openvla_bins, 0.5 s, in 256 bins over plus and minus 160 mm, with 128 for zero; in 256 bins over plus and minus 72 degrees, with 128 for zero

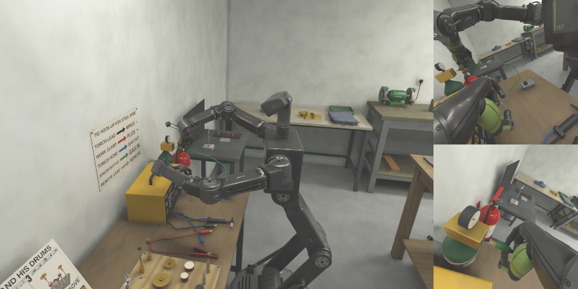R -209 30 1786, -23 88 42, 26 -36 90, 2, tips 18 33 107, 18 56 109, 6 45 63, -10 43 56, -22 42 51. L -140 197 1504, 40 79 47, -29 59 -75, 16, tips 17 -25 106, 17 -69 107, 7 -43 74, -10 -40 66, -21 -40 60. Base. Camera 947, 1 -92 -38

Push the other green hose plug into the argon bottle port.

118 127 129 128 130 129 0 128 128 128 128 128 128 128 128 128 128 128 128 128 128 128 128 128 128 128 128 128 43 128 128 128 128 128 128 128 128 128 128 128 128 128 128 128 128 128 128
